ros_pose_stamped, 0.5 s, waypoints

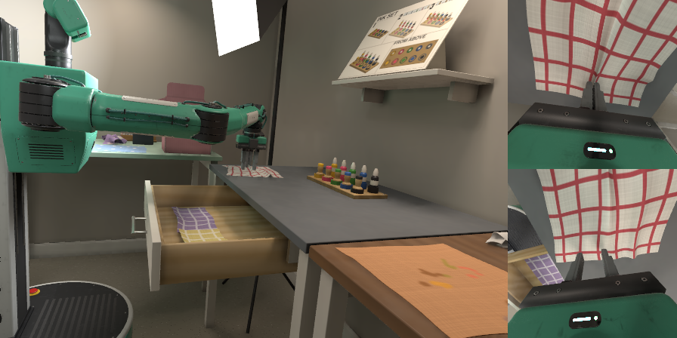R 702 3 836, -1 0 -100, 100 -8 -1, 35. L 762 184 813, 0 1 -100, -100 2 0, 2. Base. Camera 278 -1181 1040, 35 92 -17, 94 -34 8
right_pose: {position: {x: 0.7019, y: 0.0033, z: 0.8358}, orientation: {x: -0.736, y: -0.677, z: 0.005, w: 0.005}}
right_gripper: {position: 0.0348}
left_pose: {position: {x: 0.7616, y: 0.1838, z: 0.8134}, orientation: {x: -0.701, y: 0.714, z: 0.001, w: 0.004}}
left_gripper: {position: 0.0022}
base: {forward: 0.0000, left: 0.0000, turn_left: 0.000}

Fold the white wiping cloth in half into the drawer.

right_pose: {position: {x: 0.7321, y: 0.0011, z: 0.8305}, orientation: {x: -0.744, y: -0.668, z: 0.004, w: 0.003}}
right_gripper: {position: 0.0377}
left_pose: {position: {x: 0.7613, y: 0.1841, z: 0.8092}, orientation: {x: -0.701, y: 0.714, z: 0.002, w: 0.003}}
left_gripper: {position: 0.0023}
